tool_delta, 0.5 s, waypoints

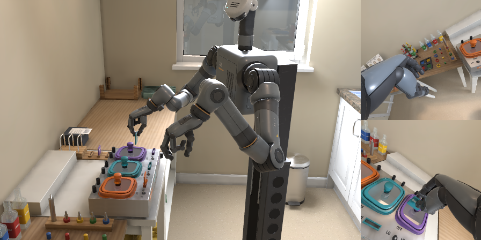R -196 687 1593, -12 99 -7, -99 -12 2, 0, tips 16 37 123, 24 54 125, 6 53 124, -14 43 56. L -2 527 1065, 0 100 1, 96 0 27, 36, tips 17 -20 124, 26 -73 124, 6 -73 124, -13 -40 67. Base. Camera 1767, 0 36 93, 100 -1 0

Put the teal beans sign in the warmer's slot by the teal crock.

R563431550500503500500t503522490i499487495m500488494r500500500 L500500500500500500501t500500500i500500500m500499500r500500500 B500500500
